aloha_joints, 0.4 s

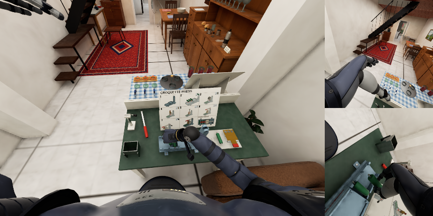R joints 8 26 -42 115 33 -66 -57, 398 -54 871, 43 -10 -90, -7 99 -14, 7, tips 16 32 124, 16 63 125, 7 45 62, -10 43 56, -22 42 51. L joints 92 60 -34 121 64 -103 102, 496 278 1471, 60 -47 -65, -70 -70 -13, 96, tips 15 12 123, 21 -106 124, 4 -106 125, -13 -107 122, -28 -104 102. Torso joints 821. Base. Head -1 52. Camera 126 -1 1525, 62 -1 -78, -2 -100 0
[1.604, 1.047, -0.602, 2.112, 1.111, -1.794, 1.779, 1.00, 0.015, 0.012, 0.123, 0.021, -0.106, 0.124, 0.004, -0.106, 0.125, -0.013, -0.107, 0.122, -0.028, -0.104, 0.102, 0.133, 0.461, -0.735, 2.011, 0.567, -1.148, -0.989, 0.07, 0.016, 0.032, 0.124, 0.016, 0.063, 0.125, 0.007, 0.045, 0.062, -0.010, 0.043, 0.056, -0.022, 0.042, 0.051, 0.821, 0.000, 0.000, 0.000, -0.018, 0.900]

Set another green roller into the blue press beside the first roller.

[1.603, 1.047, -0.601, 2.112, 1.111, -1.792, 1.779, 1.00, 0.015, 0.012, 0.123, 0.021, -0.106, 0.124, 0.004, -0.106, 0.125, -0.013, -0.107, 0.122, -0.028, -0.104, 0.102, 0.109, 0.433, -0.763, 1.914, 0.540, -1.051, -1.021, 0.00, 0.017, 0.046, 0.120, 0.018, 0.048, 0.120, 0.007, 0.045, 0.063, -0.011, 0.042, 0.057, -0.022, 0.042, 0.050, 0.821, 0.000, 0.000, 0.000, -0.018, 0.900]
